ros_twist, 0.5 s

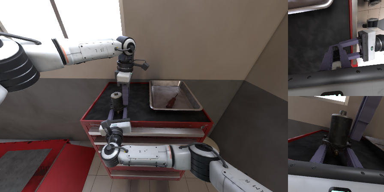R 577 152 32, 99 13 -1, 13 -99 5, 55. L 564 106 86, 0 10 -100, -100 0 0, 21. Camera 159 2 388, 83 2 -56, 2 -100 0

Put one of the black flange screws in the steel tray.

right_twist: {linear: {x: 0.000, y: 0.000, z: 0.000}, angular: {x: 0.00, y: 0.00, z: 0.00}}
right_gripper: {position: 0.045}
left_twist: {linear: {x: -0.001, y: 0.002, z: -0.025}, angular: {x: 0.00, y: 0.00, z: 0.00}}
left_gripper: {position: 0.021}
